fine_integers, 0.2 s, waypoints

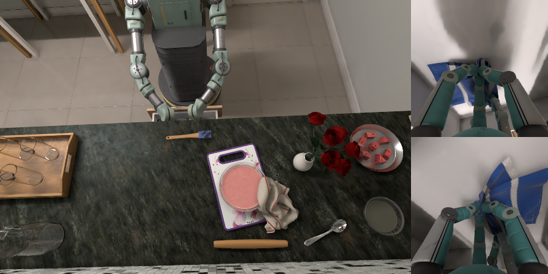R 632 -55 516, 13 11 -98, -58 81 1, 3, tips 0 -8 147, 9 6 146, -9 5 149. L 622 51 515, 15 -11 -98, 94 34 10, 2, tips 0 7 147, 9 -6 147, -8 -5 147. Base. Camera 1186 154 1899, -36 -2 -93, 4 100 -4
63216,-5530,51619,-9113,28353,1001,294,0,-763,14664,890,584,14616,-863,531,14851,62187,5052,51519,17047,24086,-90,168,0,656,14745,857,-577,14743,-833,-482,14721,0,0,0

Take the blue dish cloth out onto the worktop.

60341,-5313,57090,-8917,28779,1383,3284,0,1776,12908,-2204,-1252,12047,2663,-1537,11785,59670,5250,56905,17401,24207,-526,3446,0,-1996,12885,-2400,1403,11968,2433,1446,11962,-6,6,2
